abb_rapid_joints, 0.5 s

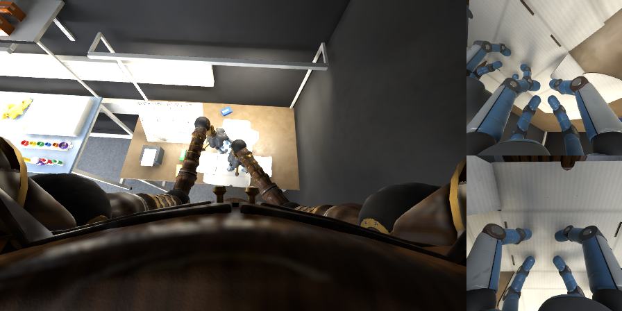R joints -11 -1 -20 79 -1 -80 -11, 449 -21 18, -1 -1 -100, 75 66 -2, 69, tips 0 -48 177, 42 0 176, 0 41 176, -43 0 176. L joints -17 3 9 82 23 -84 -88, 548 61 92, -2 -40 -92, 5 91 -40, 33, tips 0 28 180, 24 0 179, 0 -24 179, -24 0 179. Torso joints 692. Base. Head 2 69. Camera 88 2 1110, 36 1 -93, 3 -100 0
T_ROB_R: MoveAbsJ [-10.9,-0.7,-19.9,79.5,-0.6,-79.8,-10.5], vmax, fine, tool0;
T_ROB_R: g_MoveTo 69.1;
T_ROB_R: Set_thumb [0.0,-47.7,177.4];
T_ROB_R: Set_index [42.4,0.0,176.1];
T_ROB_R: Set_middle [0.2,41.0,175.6];
T_ROB_R: Set_ring [-43.2,-0.1,176.3];
T_ROB_L: MoveAbsJ [-17.0,3.3,9.5,82.1,23.2,-83.6,-88.1], vmax, fine, tool0;
T_ROB_L: g_MoveTo 32.9;
T_ROB_L: Set_thumb [0.0,28.3,180.5];
T_ROB_L: Set_index [24.4,-0.3,178.8];
T_ROB_L: Set_middle [-0.2,-24.2,178.6];
T_ROB_L: Set_ring [-24.4,0.0,178.6];
Set_torso [692.0];
Set_base [0.0,0.0,0.0];
Set_head [1.6,68.7];

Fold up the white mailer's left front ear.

T_ROB_R: MoveAbsJ [-10.7,-1.0,-19.8,78.2,-0.4,-77.3,-11.2], vmax, fine, tool0;
T_ROB_R: g_MoveTo 77.5;
T_ROB_R: Set_thumb [0.0,-47.9,178.8];
T_ROB_R: Set_index [47.4,0.3,177.9];
T_ROB_R: Set_middle [0.1,48.1,178.1];
T_ROB_R: Set_ring [-48.1,-0.4,178.0];
T_ROB_L: MoveAbsJ [-13.0,-7.2,12.6,93.1,27.1,-87.6,-94.1], vmax, fine, tool0;
T_ROB_L: g_MoveTo 30.4;
T_ROB_L: Set_thumb [0.0,25.5,179.5];
T_ROB_L: Set_index [24.3,-0.3,178.9];
T_ROB_L: Set_middle [-0.2,-24.5,178.7];
T_ROB_L: Set_ring [-24.7,0.0,178.7];
Set_torso [691.1];
Set_head [1.5,68.6];
